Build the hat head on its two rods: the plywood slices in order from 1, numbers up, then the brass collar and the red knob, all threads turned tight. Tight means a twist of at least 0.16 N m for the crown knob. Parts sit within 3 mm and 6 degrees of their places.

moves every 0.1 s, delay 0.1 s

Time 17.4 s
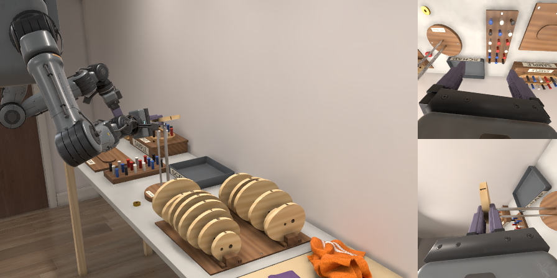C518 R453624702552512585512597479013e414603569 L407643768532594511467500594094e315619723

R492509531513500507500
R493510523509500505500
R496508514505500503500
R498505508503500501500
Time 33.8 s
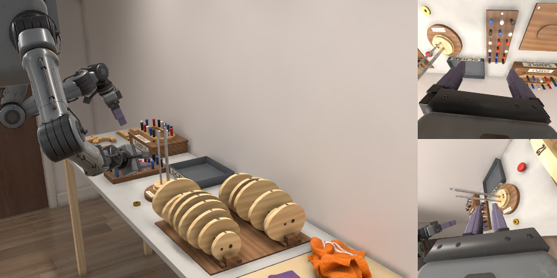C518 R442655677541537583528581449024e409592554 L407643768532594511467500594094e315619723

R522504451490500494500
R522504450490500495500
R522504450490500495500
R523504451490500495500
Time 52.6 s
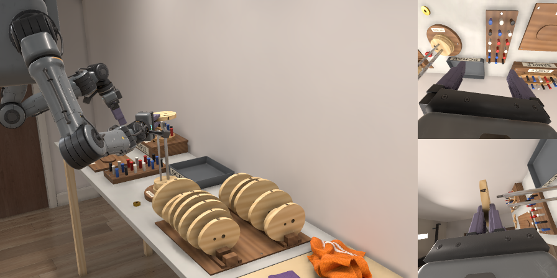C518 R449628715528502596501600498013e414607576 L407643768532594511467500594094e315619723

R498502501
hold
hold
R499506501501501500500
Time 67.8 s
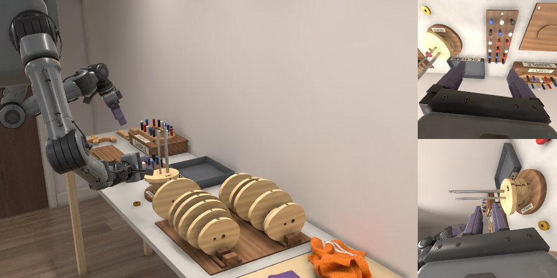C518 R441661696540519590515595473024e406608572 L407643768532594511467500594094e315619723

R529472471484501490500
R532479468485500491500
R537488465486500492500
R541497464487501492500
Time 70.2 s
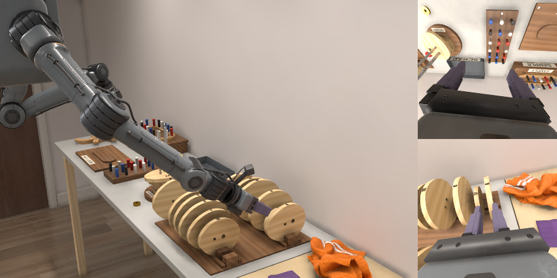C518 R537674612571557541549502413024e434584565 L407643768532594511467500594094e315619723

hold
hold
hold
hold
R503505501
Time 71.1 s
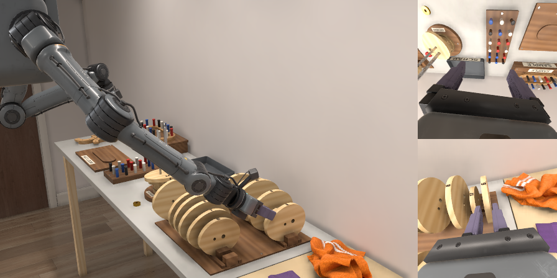C518 R541678613571557540549501413024e436587571 L407643768532594511467500594094e315619723

R507509503499501500500
R503505501
R501502500
hold
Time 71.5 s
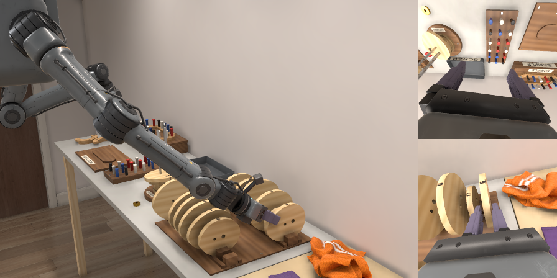C518 R544683615572557539548500412024e438591579 L407643768532594511467500594094e315619723

R500499500500500499476
hold
hold
hold
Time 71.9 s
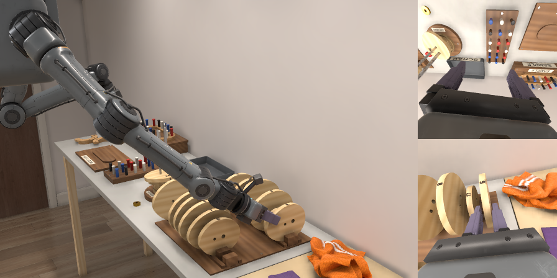C518 R544683615572557539548499412024e438591579 L407643768532594511467500594094e315619723

hold
hold
R500499500
R500490500
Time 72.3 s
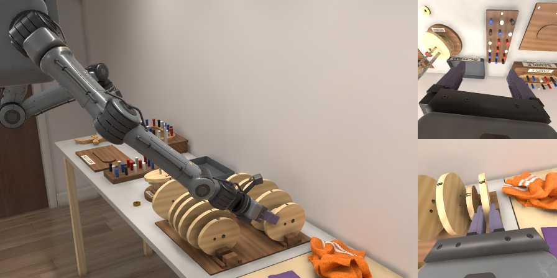C518 R544682615572557539548499412013e438591579 L407643768532594511467500594094e315619723

R501479500
R501466499501500501500
R501456500502499501500
R499449502504499502500
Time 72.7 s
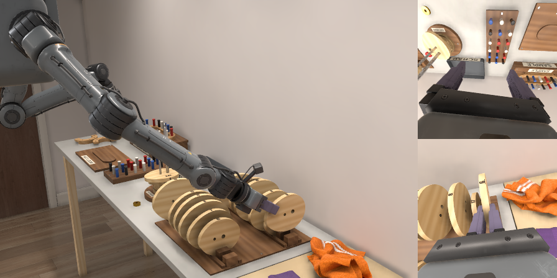C518 R544672615572558539548501412013e437586571 L407643768532594511467500594094e315619723

R496447505506499503500
R491448510508499504500
R486452516510499505500
R479458524513499507500
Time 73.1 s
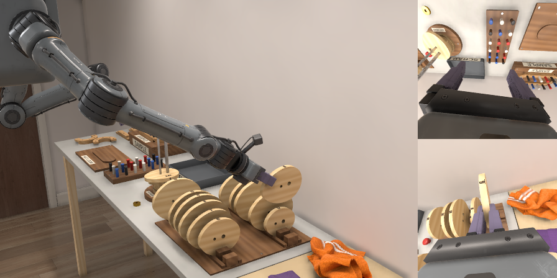C518 R541649618568558546549511413013e435573558 L407643768533594511467500594094e315619723

R472466531515499508500
R467475536515499508500
R464483538516499508500
R463489540516499509500
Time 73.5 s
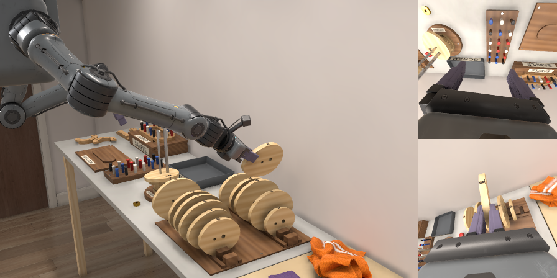C518 R527636631560555558546535419013e431565550 L407643768532594511467500594094e315619723

R463492540516499509500
R463493541516499508500
R462493540515499508500
R462492540515499509500e498505501
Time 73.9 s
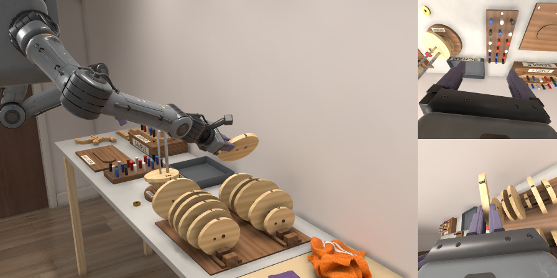C518 R510632648552548571541559430013e428566548 L407643768532594511467500594094e315619723

R462492540516499509500
R462493540516499508500
R462493540515499508500
R463492540515499508500
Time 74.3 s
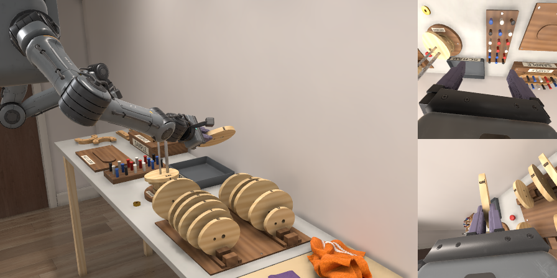C518 R493629665545537581531578446013e426570549 L407643768532594511467500594094e315619723

R463492539515499509500
R462492539515499509500
R462492539516499508500
R463494539515499508500
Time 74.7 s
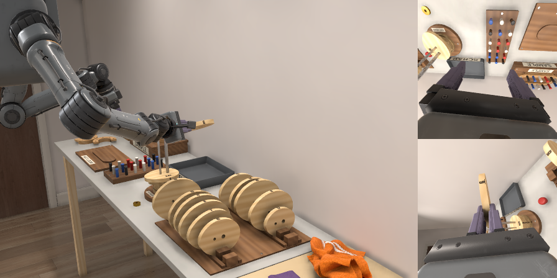C518 R476626682540524588520592466013e425579553 L407643768532594511467500594094e315619723

R463496539514499508500e495529520
R463499539514499507500e493531523
R463502538513499507500
R465506535511500506500
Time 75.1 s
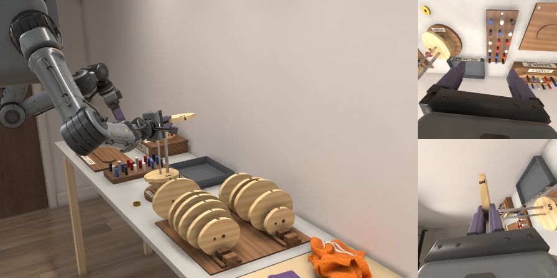C518 R459625698537510593508599486013e421592562 L407643768532594511467500594094e315619723

R470508531509500505500
R478508523507500503500
R485506515504499502500
R492503508502499501500
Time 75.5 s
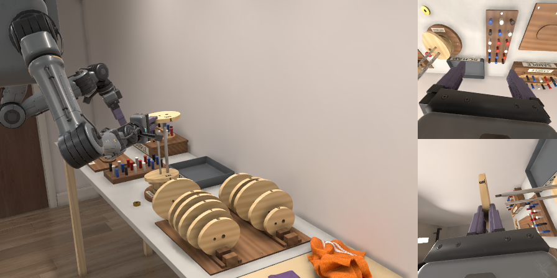C518 R447628710536501593501600498013e415604572 L407643768532594511467500594094e315619723

R496502504501500501500
hold
hold
R500499500
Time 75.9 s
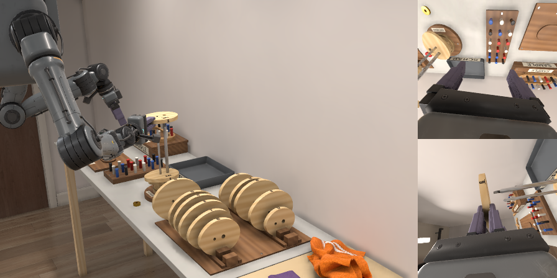C518 R445629712536501593500600499013e414606574 L407643768532594511467500594094e315619723

hold
R500500500
R499505501501500499500
R498511502502501499500
R498515502
R499516501
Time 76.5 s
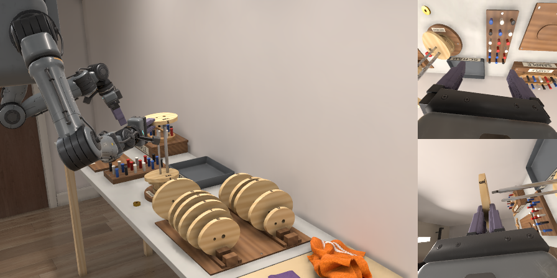C518 R445631712536499593500600500013e412608576 L407643768532594511467500594094e315619723

R500516500
R500517500
R500519500
R500522500
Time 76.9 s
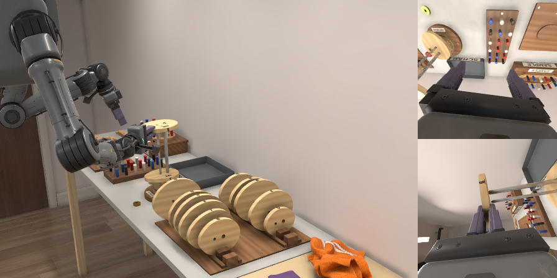C518 R444638712537499593501600501013e411610578 L407643768532594511467500594094e315619723

R500533501
R501539501
R500544501
R500547500
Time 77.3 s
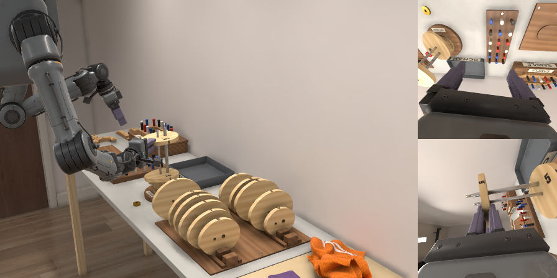C518 R444651712536498593501600501014e408613583 L407643768532594511467500594094e315619723

R500546500
R500542501
R501533500
R500523500499500501511
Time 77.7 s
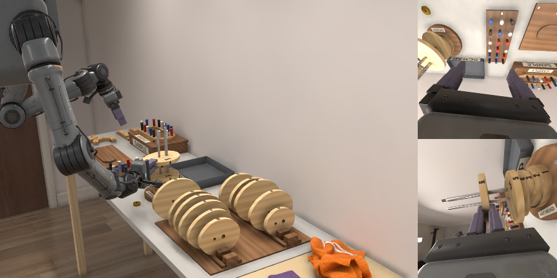C518 R444671712536499593501600501013e403618593 L407643768532594511467500594094e315619723

R501513500
R501506500
hold
R500500500
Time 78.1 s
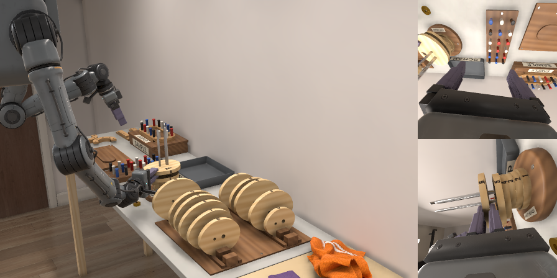C518 R444678712536500593500600500013e402619598 L407643768532594511467500594094e315619723

R500500500
hold
hold
hold
R495500497
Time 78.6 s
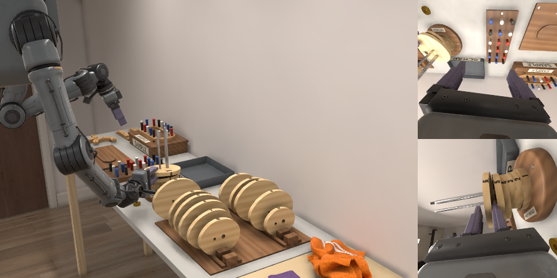C518 R444678712536500593500600500024e402619598 L407643768532594511467500594094e315619723

R489500493
R481500488
R477500485
R479498482498501498500
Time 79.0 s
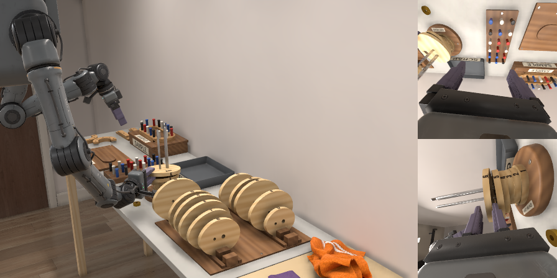C518 R440678709536500593500600500024e400619595 L407643768532594511467500594094e315619723

R483495479495501497500e499492474
R490490474492501495500
R496487469488501492500
R499487465486501491500
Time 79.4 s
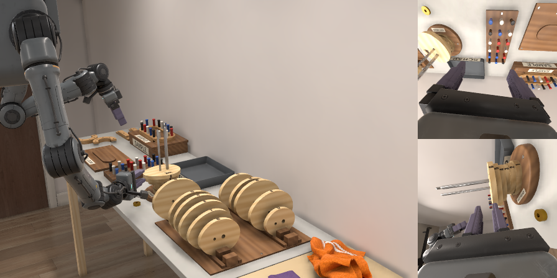C518 R433676700538505592505600493024e399616583 L407643768532594511467500594094e315619723

R501487463485501491500
R503488461485501491500
R506489459485501490500
R509491457485501490500
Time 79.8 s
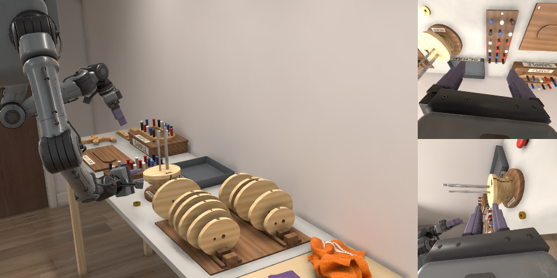C518 R434670683541519589518594471024e403605566 L407643768532594511467500594094e315619723

R511493456485501491500
R513494454485501491500
R515495453485501491500
R517497452485501491500
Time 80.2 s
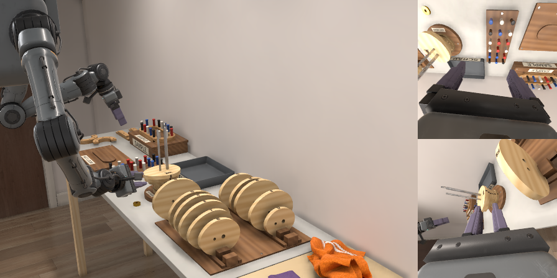C518 R439667664546533582531581450024e406592553 L407643768532594511467500594094e315619723

R519498451485502490500
R520498451486502490500
R520498451485501491500
R521500453485501491500
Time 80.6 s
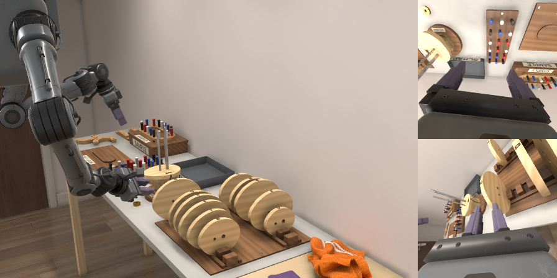C518 R448665643554542573541562433024e408578544 L407643768532594511467500594094e315619723

R522503454485502490500
R522506457485502490500
R524507459485501491500
R526510460484502491500
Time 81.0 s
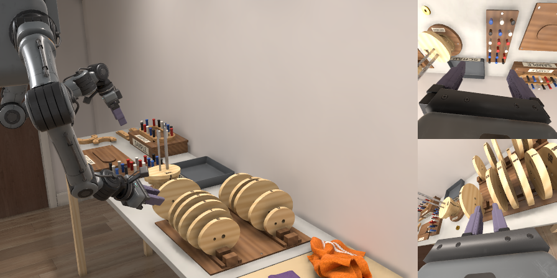C518 R458666623562549561547539421024e409570540 L407643768532594511467500594094e315619723

R527512462485502491500
R525513467486501492500
R523513472487501492500e505508505
R517511480490501494500
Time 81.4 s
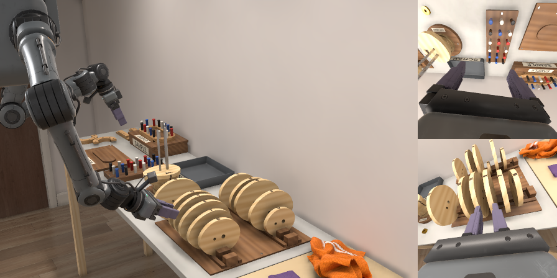C518 R470671607570552549550514414024e409569540 L407643768532594511467500594094e315619723

R512507488494501496500
R507504492497501498500
R504503496498501499500
hold
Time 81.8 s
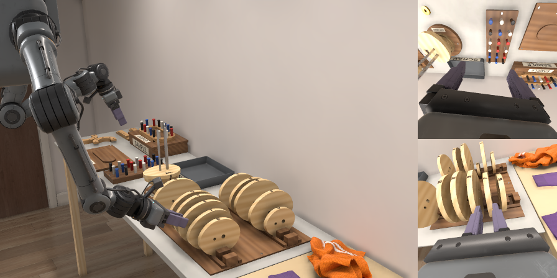C518 R476675600574551543549501413024e411572541 L407643768532594511467500594094e315619723

R500500500
hold
hold
R505504503
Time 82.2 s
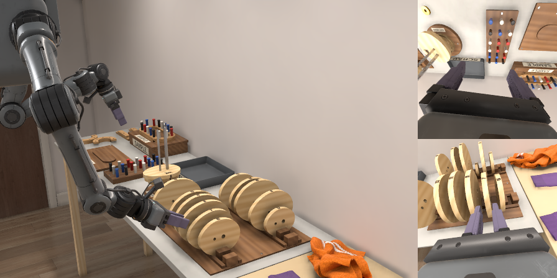C518 R476675600575551542549500413024e411572541 L407643768532594511467500594094e315619723

R511508506
R515510508
R517511509
R515510507
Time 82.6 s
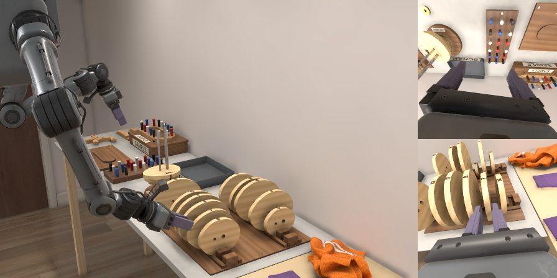C518 R480678602575551542549500413024e411575544 L407643768532594511467500594094e315619723

R511507506
R505504502
hold
hold
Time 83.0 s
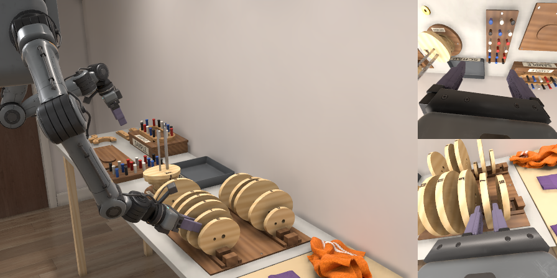C518 R485681605575551542549500413024e413579546 L407643768532594511467500594094e315619723

R500500500499500501476
hold
R500500500500500500500
R500500500
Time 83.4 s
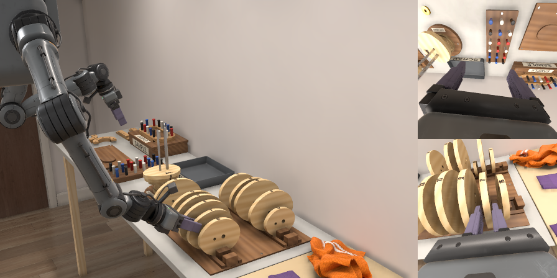C518 R485681605575552541549500413018e413579546 L407643768532594511467500594094e315619723

hold
hold
R500498500
R500490500
R500479500
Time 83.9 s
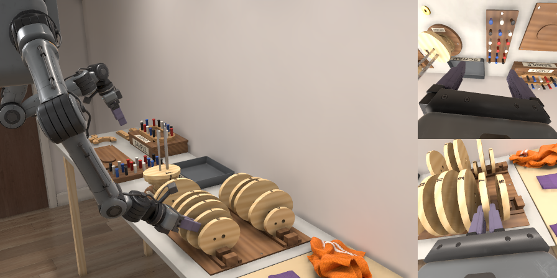C518 R485681605574552542549500413013e413579546 L407643768532594511467500594094e315619723

R501467500
R501457500502500500500
R500451500503500501500
R500448501504499501500
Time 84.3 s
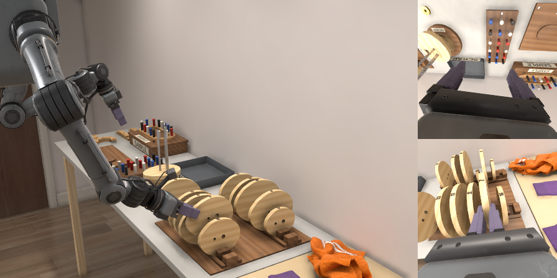C518 R485668605574552542548501412013e413568541 L407643768532594511467500594094e315619723

R500447501505499502500
R500447502505500502500
R498448507506500503500
R496449513509499504500
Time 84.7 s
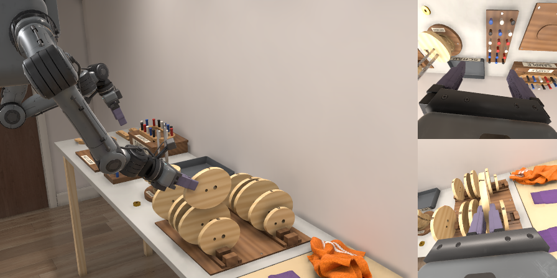C518 R485645605572552545549508413013e413547535 L407643768533594511467500594094e315619723

R492455523512499506500
R489462533514499507500
R486473541515499508500
R485483545516499508500
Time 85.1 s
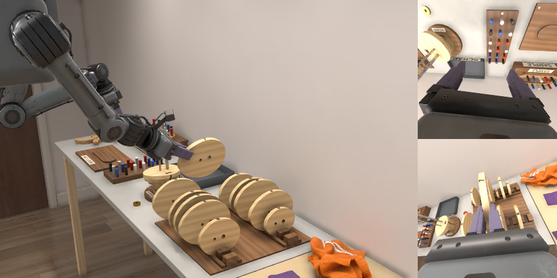C518 R481625615567551554548526416013e411532534 L407643768532594511467500594094e315619723

R484492547516500508500
R484498549516500508500
R483500549516499508500
R483501549516499509500
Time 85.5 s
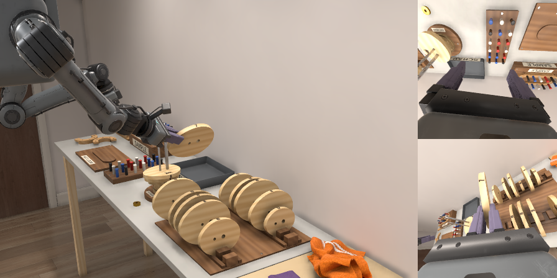C518 R473621635560546566543551425013e413540535 L407643768532594511467500594094e315619723

R483501549516499509500
R483500549516499508500
R483500549516499508500
R483501548516499509500e507545519
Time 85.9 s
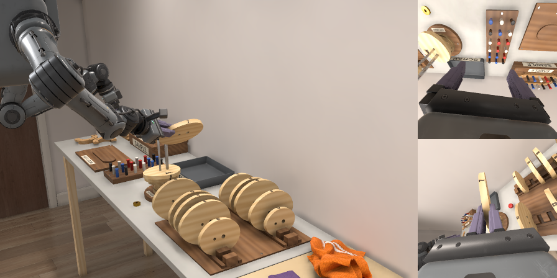C518 R465621656553537576535573441013e415558539 L407643768532594511467500594094e315619723

R483500548516500509500e507545522
R484499548516500508500
R483500548516499509500
R483501548516499509500
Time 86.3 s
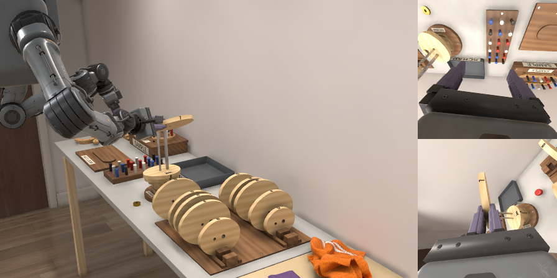C518 R457621678548525584523589460013e418579548 L407643768532594511467500594094e315619724

R484501547516499508500
R484503546516500508500
R485508541515500508500
R487513535513499507500
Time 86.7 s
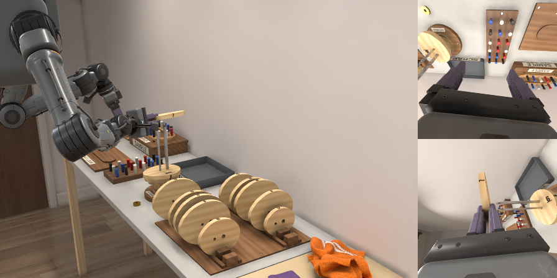C518 R449622698545511589510598483013e415598563 L407643768532594511467500594094e315619724

R492513524510499505500
R495510515507500504500
R497507508504500503500
R498503505
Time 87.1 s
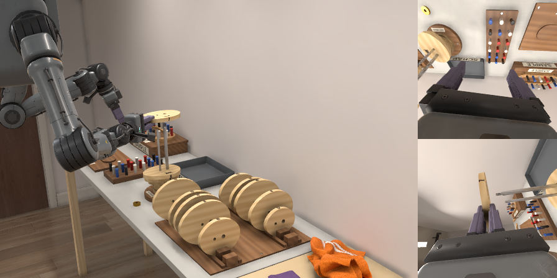C518 R445628710544501590501600498013e411608574 L407643768532594511467500594094e315619724

R500501502501500500500
hold
hold
hold
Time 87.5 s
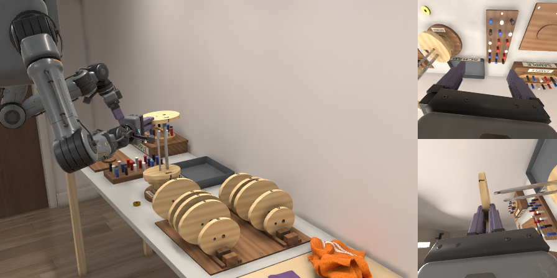C518 R444629711544500590500600500013e410609576 L407643768532594511467500594094e315619724

R499506501e501500503
R498513501500501500500e498503506
R499516501e496504506
R499518501e496504505
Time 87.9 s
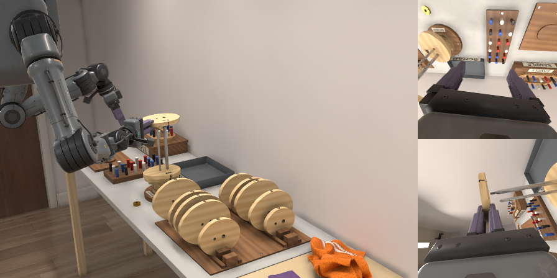C518 R444632711545500590500600500013e410609577 L407643768532594511467500594094e315619723

R500517500e497504505
R500518500
R500524500
R500531500
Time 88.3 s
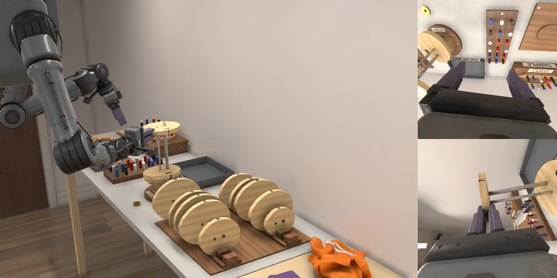C518 R444641711544500590500600500013e408611579 L407643768532594511467500594094e315619723

R500540500
R500547500
R500549500
R499547500
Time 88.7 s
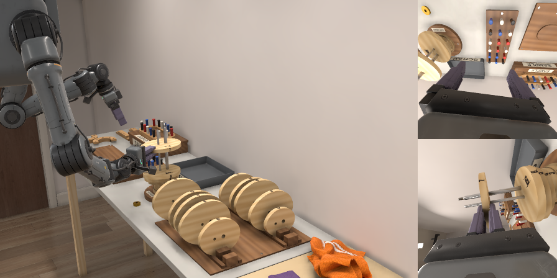C518 R444659711544500590500600500013e404615585 L407643768532594511467500594094e315619723

R499538500
R500527500500500500511
R501515500
R501507500
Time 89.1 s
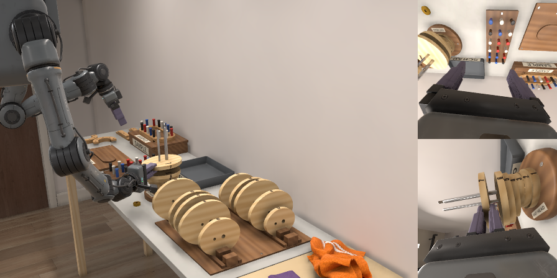C518 R443674711544500590500600500013e400619595 L407643768532594511467500594094e315619723

hold
hold
hold
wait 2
R496499497
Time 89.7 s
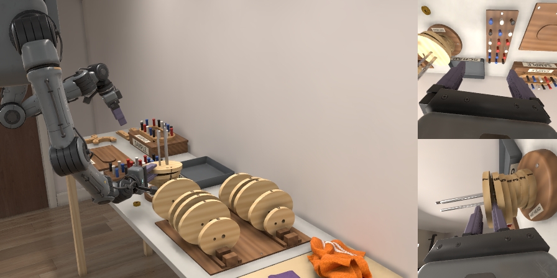C518 R444675711544500590500600500024e400620596 L407643768532594511467500594094e315619723

R492499492
R486501486
R484500483
R487497482498500499500
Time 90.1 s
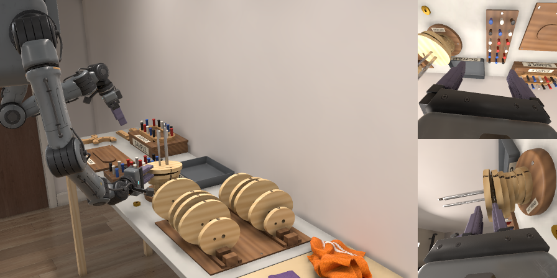C518 R439675707544500590500600500024e398619593 L407643768532594511467500594094e315619723

R494493482496500498500
R504487480492500495500
R513482479488501493500
R521479476486501492500
